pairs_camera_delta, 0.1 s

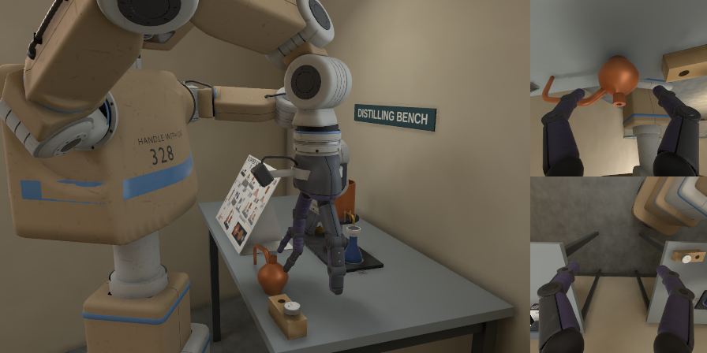R 68 114 555, 1 98 20, -27 -19 94, 117, tips 0 -67 146, 0 66 147. L 50 212 1077, -51 85 13, 9 20 -97, 103, tips 0 60 146, 0 -60 147. Base. Camera 525, -1 -98 -21

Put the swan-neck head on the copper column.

R: grip=-1 thumb thumb_x=+0 thumb_y=+0 thumb_z=+0 index index_x=+0 index_y=+0 index_z=+0 | L: position x=-3 y=+5 z=+0 grip=-7 thumb thumb_x=+0 thumb_y=-6 thumb_z=+0 index index_x=+0 index_y=+5 index_z=+0 | base forward=+0 left=+0 turn_left=+0.0
